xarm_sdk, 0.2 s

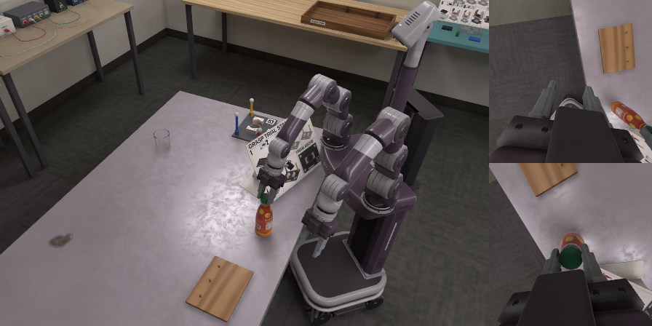R 472 54 207, 24 14 -96, 51 -86 0, 39. L 444 381 312, 30 15 -94, 45 -89 0, 50. Base. Camera 867 1044 1341, -22 -71 -67, -96 29 1
right.set_servo_cartesian([472.3, 53.8, 206.9, 179.9, -16.4, 31.0])
right.set_gripper_position(354)
left.set_servo_cartesian([443.8, 380.7, 311.8, -179.8, -19.7, 26.5])
left.set_gripper_position(457)
base.move(0.0, 0.0, 0.0)

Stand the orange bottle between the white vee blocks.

right.set_servo_cartesian([472.3, 53.7, 206.9, 179.9, -16.4, 30.9])
right.set_gripper_position(63)
left.set_servo_cartesian([443.9, 380.7, 311.7, -179.8, -19.7, 26.5])
base.move(0.1, 0.0, 0.0)
